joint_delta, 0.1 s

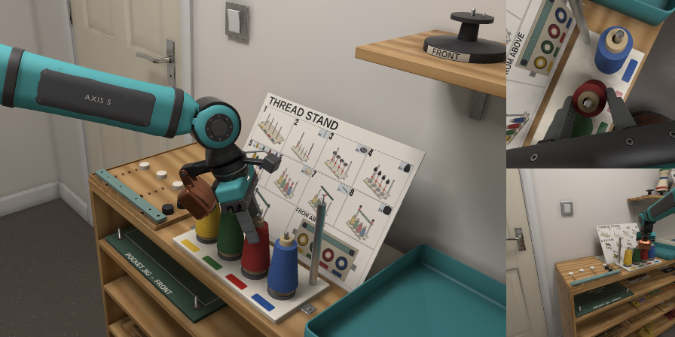R joints 44 -5 112 -12 54 -149, 474 -452 111, 13 -35 -93, -94 -35 0, 43. Camera -221 -841 648, 77 44 -46, 52 -86 4

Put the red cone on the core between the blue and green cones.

R500500500500500499511
